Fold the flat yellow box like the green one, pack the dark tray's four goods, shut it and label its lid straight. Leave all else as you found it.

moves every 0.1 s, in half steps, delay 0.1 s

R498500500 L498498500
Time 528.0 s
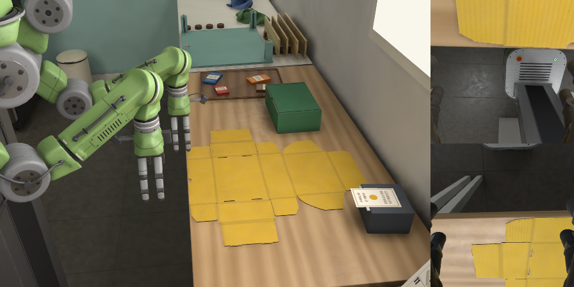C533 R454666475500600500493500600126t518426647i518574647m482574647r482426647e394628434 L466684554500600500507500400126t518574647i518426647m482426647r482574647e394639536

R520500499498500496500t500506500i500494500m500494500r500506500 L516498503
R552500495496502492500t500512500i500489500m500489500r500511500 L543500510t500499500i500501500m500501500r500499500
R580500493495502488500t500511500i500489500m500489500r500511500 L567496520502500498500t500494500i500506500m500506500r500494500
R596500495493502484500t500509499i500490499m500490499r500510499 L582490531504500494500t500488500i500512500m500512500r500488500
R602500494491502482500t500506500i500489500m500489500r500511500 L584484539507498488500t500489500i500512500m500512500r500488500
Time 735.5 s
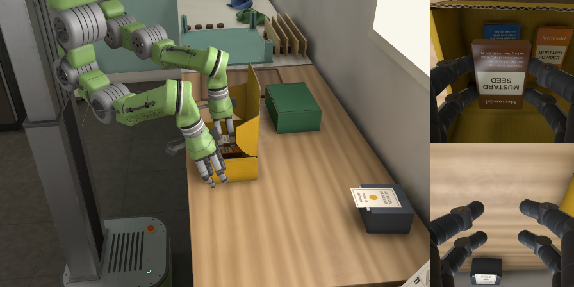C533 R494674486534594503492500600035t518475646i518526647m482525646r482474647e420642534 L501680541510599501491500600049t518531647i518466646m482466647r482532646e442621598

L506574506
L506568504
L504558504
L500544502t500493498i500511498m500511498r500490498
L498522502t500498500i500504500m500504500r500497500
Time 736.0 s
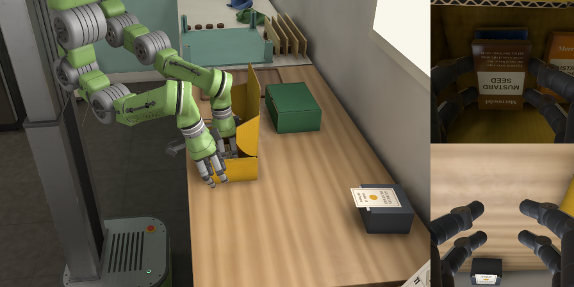C533 R494674486534594503492500600035t518475646i518526647m482525646r482474647e420642534 L503698541510600501491499600049t518531647i518466646m482466647r482532646e444626597

L496506502t500501500i500499500m500499500r500501500
Lt500501500r500501500
Lt500501500i500498500m500498500r500501500
Lt500502500i500498500m500498500r500502500
Lt500506500i500494500m500494500r500506500
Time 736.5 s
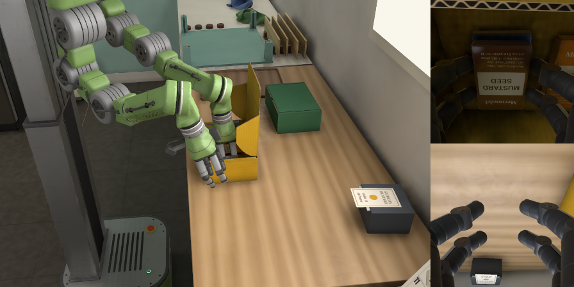C533 R494674486534594503492500600035t518475646i518526647m482525646r482474647e420642534 L503701541510599501491500600053t518534647i518464647m482464647r482534647e444627597

Li500495500m500495500r500505500
Li500498500m500498500
Li500501500
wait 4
L496496502
hold
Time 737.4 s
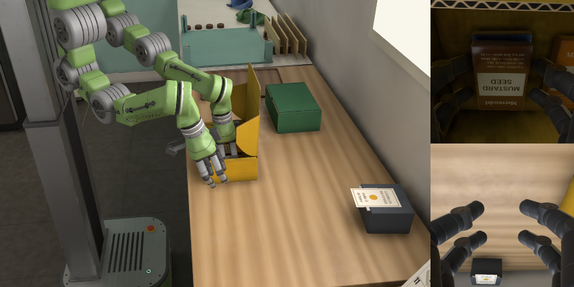C533 R494674486534594503492500600035t518475646i518526647m482525646r482474647e420642534 L503701541510599501491500600063t518539647i518460647m482460647r482539647e444627597

hold
hold
L492464502t500506500i500495500m500495500r500506500
L486428503t500511500i500489500m500489500r500512500
L482404507t500513500i500486500m500487500r500514500
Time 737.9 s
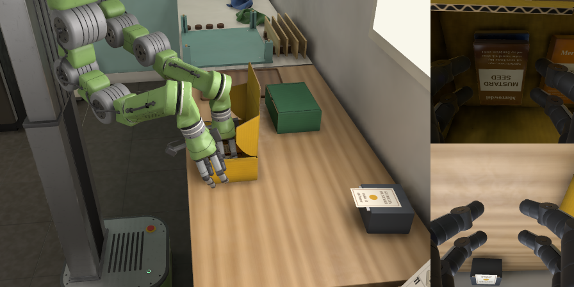C533 R494674486534594503492500600035t518475646i518526647m482525646r482474647e420642534 L502696541510599501491500600068t518543647i518458647m482458647r482542647e444627597

L479404519500498500500
L473432554e474506538
Re504504498 L469468588e465534560
L466488606m500499500e462544572
L466494608502498502500
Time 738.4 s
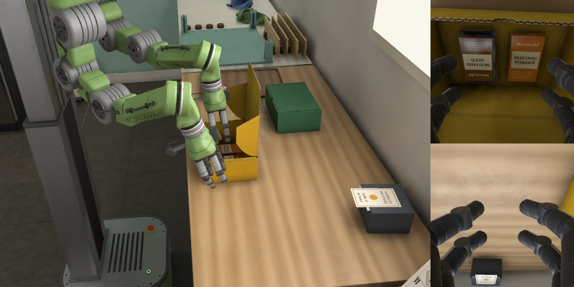C533 R494674486534594503492500600035t518475646i518526647m482525646r482474647e420643534 L495679557511599500491501600091t518553647i518446647m482447647r482554647e434630611

L466496608
L468498608502498502500
L472498608
L476500610502496502500
L480502611502494502500
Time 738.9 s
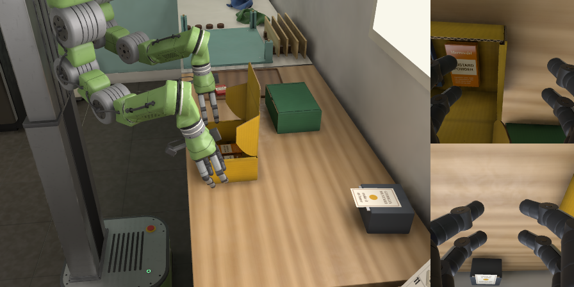C533 R494674486534594503492500600035t518475646i518526647m482525646r482474647e420643534 L488678582511599500489501599091t518553647i518446647m482447647r482554647e424636626

L486502613502494500500
L494502613502494500500
L504502612502494502500
L514502609e490512529
Re502502498 L522502609502496500500e499514524
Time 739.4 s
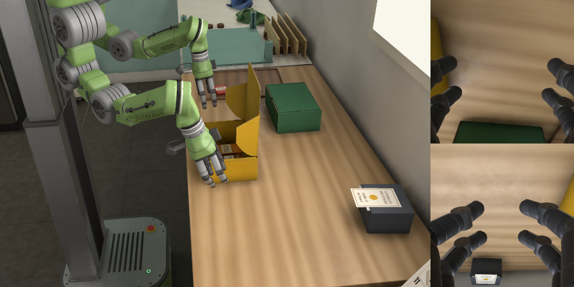C533 R494674486534594503492500600035t518475646i518526647m482525646r482474647e420643534 L487679612510599501484501599091t518553647i518446647m482447647r482554647e414639640

L530500606502496500500
L534498606502496500500
L532502606
L530504606502496500500
L524508607
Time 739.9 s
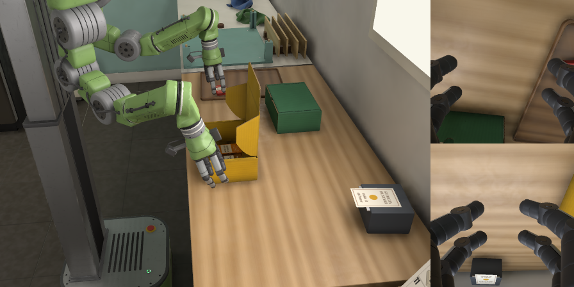C533 R494674486534594503492500600035t518475646i518526647m482525646r482474647e420643534 L496680640510600501481501598091t518553647i518446647m482447647r482554647e416641646

L520512607502498498500
L512516607502498498500
L508520606
L504522598502498500500
L501520584502496500500
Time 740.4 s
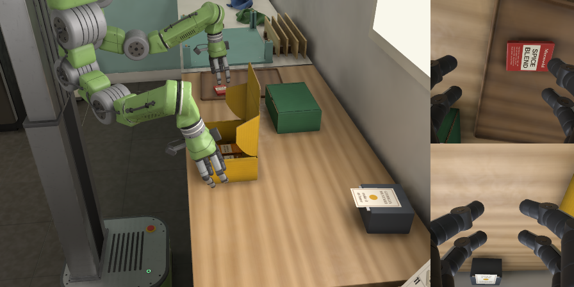C533 R494674486534594503492500600035t518475646i518526647m482525646r482474647e420643534 L500684668510600501479501598091t518553647i518446647m482447647r482554647e421644653

L499510550
L499502516
hold
hold
hold
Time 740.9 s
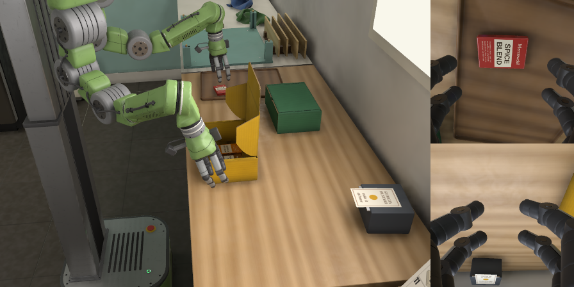C533 R494674486534594503492500600035t518475646i518526647m482525646r482474647e420643534 L500686676510600502478500598091t518554647i518446647m482446647r482554647e423645656

hold
L500500500
hold
L498500500
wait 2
L496520502t500497500i500503500m500503500r500497500
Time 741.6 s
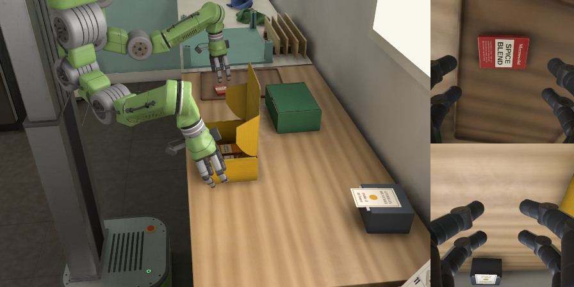C533 R494674486534594503492500600035t518475646i518526647m482525646r482474647e420643534 L501686676510600502478500597091t518554647i518446647m482447647r482554647e423645656

L496542502500500502500t500493500i500509500m500508500r500491500
L496554504498500504500t500498500i500502500m500502500r500498500
L496556504498500504500t500502500i500498500m500498500r500502500
L496556504498500504500
L496548502500500504500
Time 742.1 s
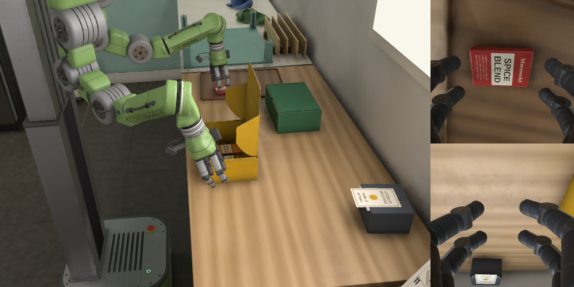C533 R494674486534594503492500600035t518475646i518526647m482525646r482474647e420643534 L500699677506600501478500597086t518551647i518449647m482449647r482551647e423649656

L496528502
hold
hold
Lt500496500i500503500m500502500r500498500
Lt500494500i500505500m500504500r500495500
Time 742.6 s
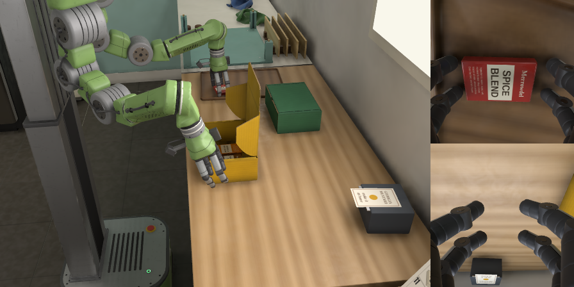C533 R494674486534594503492500600035t518475646i518526647m482525646r482474647e420643534 L500704677505600501478500597088t518552647i518447647m482448647r482552647e423651656

Li500505500
Li500506500m500504500r500495500
Lm500504500r500495500
Li500506501m500504500r500495500
Lt500499500i500506501m500504500r500495500
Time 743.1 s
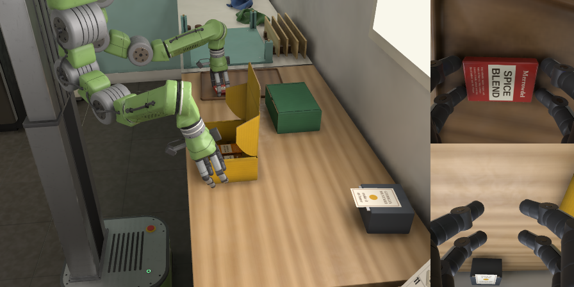C533 R494674486534594503492500600035t518475646i518526647m482525646r482474647e420643534 L500704677505600501478500597079t518546647i518451646m482454647r482545647e423651656

Lt500498500m500505500r500495500
Lt500497500i500505500m500499500r500500499
Lt500497500i500505500m500499500r500501500
Lt500496500i500505500
Lt500496500i500505500
Lt500501500
Lt500498500i500506500m500505500r500495500
Lt500493499i500511500m500511499r500489499
Lt500489499i500515500m500515499r500485499
Li500515499
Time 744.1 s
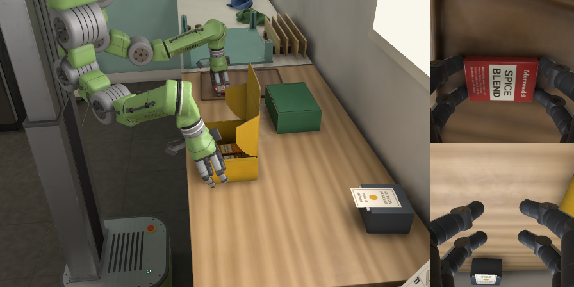C533 R494674486534594503492500600035t518475646i518526647m482525646r482474647e420643534 L500704677505600501478500597072t518542647i518454646m482455647r482543647e423651656

Li500515499
hold
hold
Re500498500 L498468500e506496502
L500434496e510482501
Re500498502 L503416476e512468495
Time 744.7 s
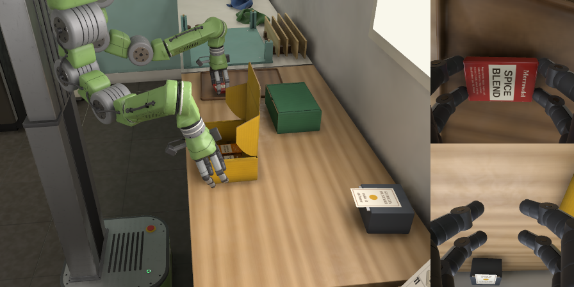C533 R494674486534594503492500600035t518475646i518526647m482525646r482474647e420643534 L500699677505600501478500597070t518541647i518455646m482455647r482542647e423651656

L505416452500502500500
L506426430500506500500
L507440415500508500500
L497464406498508502500
L484484403498508502500
